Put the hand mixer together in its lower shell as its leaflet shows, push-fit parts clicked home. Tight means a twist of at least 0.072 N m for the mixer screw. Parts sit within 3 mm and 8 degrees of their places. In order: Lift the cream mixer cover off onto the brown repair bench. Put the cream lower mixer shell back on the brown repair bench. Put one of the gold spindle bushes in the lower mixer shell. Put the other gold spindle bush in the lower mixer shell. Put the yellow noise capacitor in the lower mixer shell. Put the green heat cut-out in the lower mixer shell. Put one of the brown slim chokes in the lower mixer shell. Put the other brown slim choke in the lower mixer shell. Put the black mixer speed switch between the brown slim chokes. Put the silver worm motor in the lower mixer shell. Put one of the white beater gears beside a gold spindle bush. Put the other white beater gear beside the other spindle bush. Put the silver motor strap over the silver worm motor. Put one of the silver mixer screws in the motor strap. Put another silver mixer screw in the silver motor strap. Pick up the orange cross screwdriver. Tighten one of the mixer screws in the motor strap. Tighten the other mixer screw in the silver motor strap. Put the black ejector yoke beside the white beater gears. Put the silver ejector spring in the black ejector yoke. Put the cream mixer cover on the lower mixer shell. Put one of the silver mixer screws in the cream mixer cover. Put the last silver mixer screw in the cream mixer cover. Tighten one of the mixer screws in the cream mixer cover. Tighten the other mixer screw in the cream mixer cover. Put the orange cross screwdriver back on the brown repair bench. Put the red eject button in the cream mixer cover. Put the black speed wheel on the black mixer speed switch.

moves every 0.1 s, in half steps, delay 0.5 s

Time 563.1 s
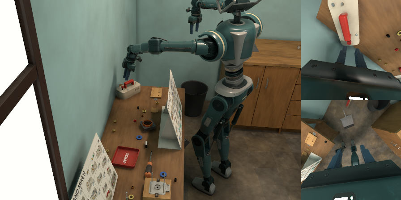C534 R586726803500600500567500575056e655685828 L465780722476596490540501408026e512695671

L610526530501540488500e500506520
L610528530499540487500
L611528530499540487500
L611530528499540487500
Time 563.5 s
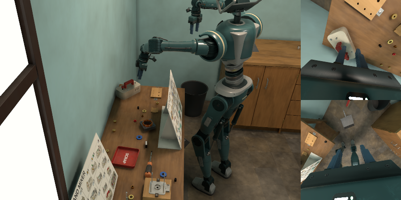C534 R586726803500600500567500575056e655685828 L489783729480598496516500401030e513693666

L606534528498538490500
L603538527496534491500
L597546523496530491500e513532564
L585552519497526493500e517534564
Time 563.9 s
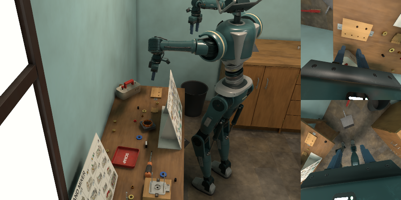C534 R586726803500600500567500575056e655685828 L513788736488599501485499401034e512694671

L559554515498520495500
L534552509498514496500
L517540504499510498500
L507524501
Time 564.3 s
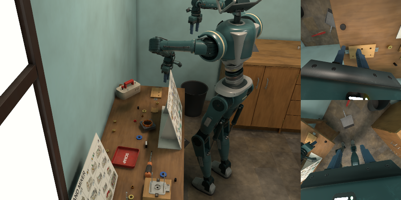C534 R586726803500600500567500575056e655685828 L537796742496600501458499409034e514699683

L500514500
L500506500
L500502500
hold
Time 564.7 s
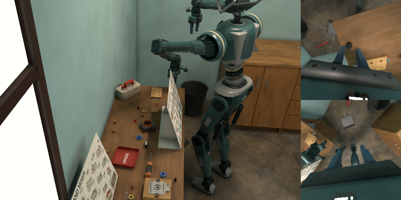C534 R586726803500600500567500575056e655685828 L549808745499600499446498416034e517707694

hold
L500500500
hold
hold
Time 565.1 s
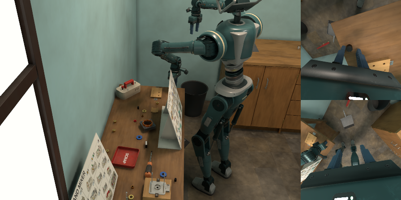C534 R586726803500600500567500575056e655685828 L549811745499600499445499417034e518710695

hold
L500510504501502497500
L498518510
L499520507502500499500
L500516504
L500512500
L500508500500500500476
L500504500
hold
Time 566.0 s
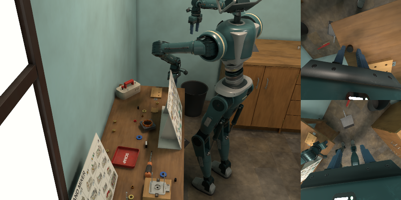C534 R586726803500600500567500575056e655685828 L549813746500600499444500417034e519711696

hold
hold
hold
L500486500
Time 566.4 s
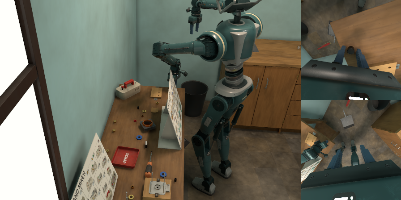C534 R586726803500600500567500575056e655685828 L549816746500600500444500417030e519713696

L500468500
L499446498500498500500
L493432499500494500500
L464426498500482500500
L433430497500466500500
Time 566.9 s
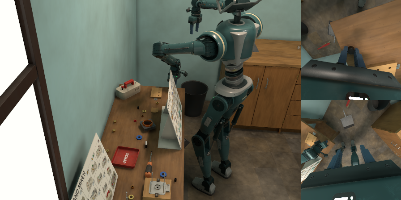C534 R586726803500600500567500575056e655685828 L549816746500600500444500417021e519713696

L405450494499452498500e485464452
L386472493497442499500
L379484494498436501500
L379492494501434502500
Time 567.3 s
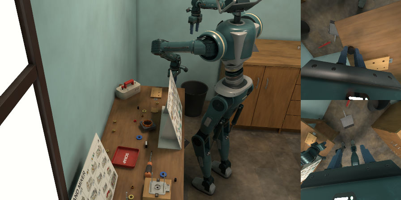C534 R586726803500600500567500575056e655685828 L548805746500600501446501416021e517706693

L377498493501434502500
L377500493500434500500
L382504495500440500500
L393508495498450501500
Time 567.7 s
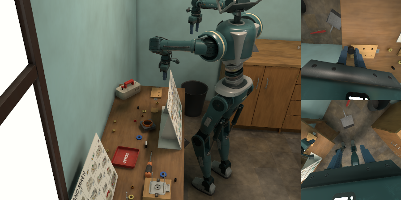C534 R586726803500600500567500575056e655685828 L528793745501600500478500402021e514699683

L411510496499462503500
L431512497501474502500
L456514500501486502500
L478514499501492502500
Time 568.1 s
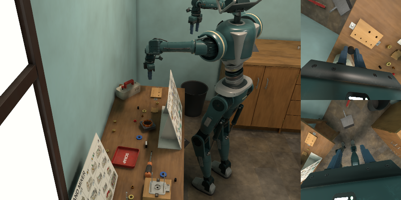C534 R586726803500600500567500575056e655685828 L501792743501600500529500404021e513700679

L491510500
L496506500
hold
hold
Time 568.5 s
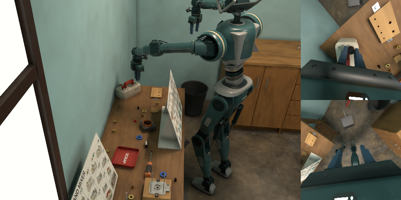C534 R586726803500600500567500575056e655685828 L481794742501600500557500418021e514705684

hold
hold
hold
hold
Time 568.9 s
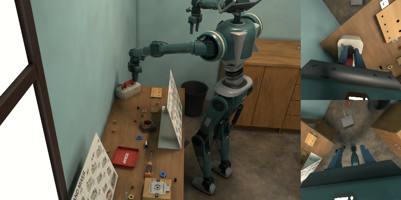C534 R586726803500600500567500575056e655685828 L478796741500600500560500420021e515708686

hold
L501500502
L502502504
L502506504
L502508504
L502508504
L501508502
L500508500
L500508500
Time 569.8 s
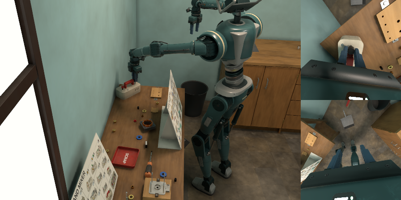C534 R586726803500600500567500575056e655685828 L478797742500600500560500420021e515708686

L500508500
L500508500
L500508500
L500500500
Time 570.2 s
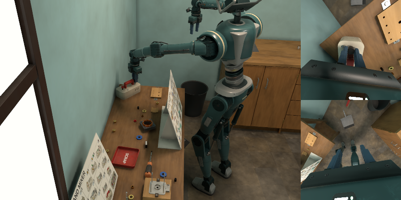C534 R586726803500600500567500575056e655685828 L478798742500600500560500420021e516709687

hold
hold
hold
hold
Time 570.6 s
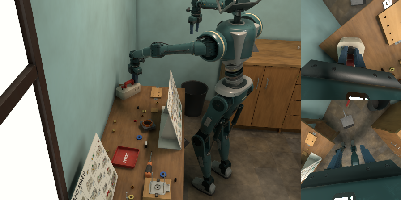C534 R586726803500600500567500575056e655685828 L478800742500600501560500420021e516710688

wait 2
L500504500
L500510500
L500514500
L502518499
hold
L500518500
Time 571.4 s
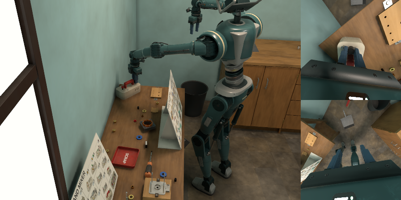C534 R586726803500600500567500575056e655685828 L478800742500600501560500420021e516710688

hold
L502520499
hold
hold
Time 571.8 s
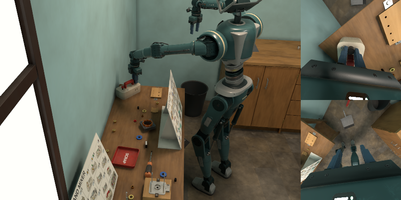C534 R586726803500600500567500575056e655685828 L478800742500600501560501420021e516711688

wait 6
L501516497
L501512497499500498510
L501510497499500498505
hold
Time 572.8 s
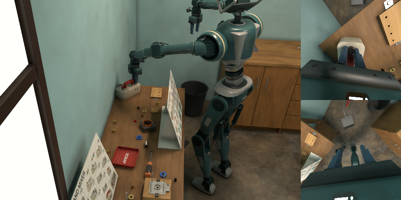C534 R586726803500600500567500575056e655685828 L478800743500600501560501420021e516711688

hold
L501496502
L500488500
L500474500
L505456498
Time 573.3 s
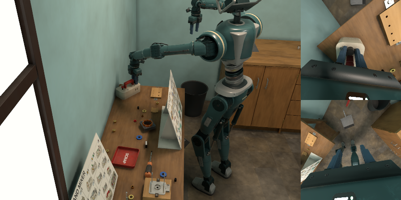C534 R586726803500600500567500575056e655685828 L478802742501600500560500420026e516712688

L516444497498500501512
L546448495
L576458493500500500523
L594472489
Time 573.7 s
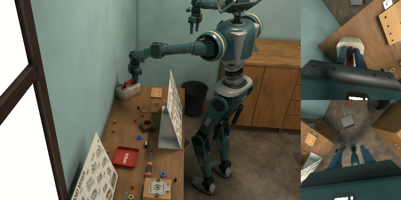C534 R586726803500600500567500575056e655685828 L478800742500600500560500420026e516711688

L602484488499500498500
L604494487
L604500487
L594504489e499490498
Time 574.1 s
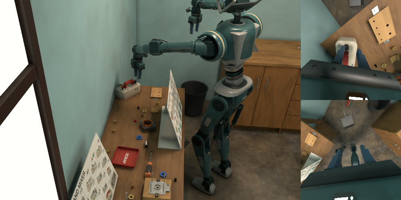C534 R586726803500600500567500575056e655685828 L486789742500600500560500420041e514703682

L579508491
L554512494
L531514497
L514510498
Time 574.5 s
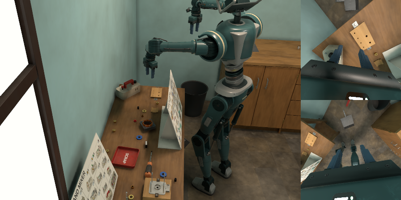C534 R586726803500600500567500575056e655685828 L508786739500600500560500420050e513697673

L504504500
hold
hold
hold
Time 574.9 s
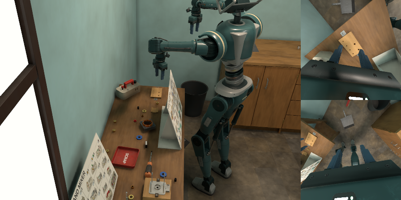C534 R586726803500600500567500575056e655686828 L523787738500600500560500420050e512696673

hold
hold
hold
hold
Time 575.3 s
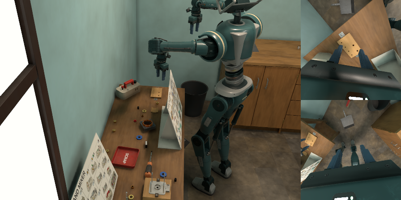C534 R586726803500600500567500575056e655685828 L524788738500600500560500420050e513697674

hold
hold
hold
hold
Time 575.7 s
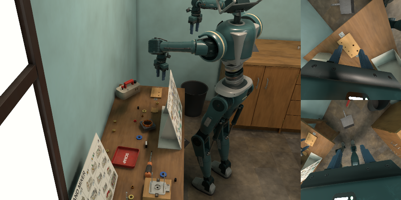C534 R586726803500600500567500575056e655685828 L524788738500600500560500420050e513697674

hold
hold
hold
hold
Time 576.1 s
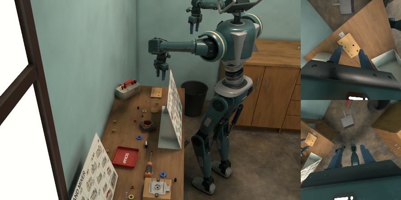C534 R586726803500600500567500575056e655685828 L524788738500600500560500420050e513697674

done
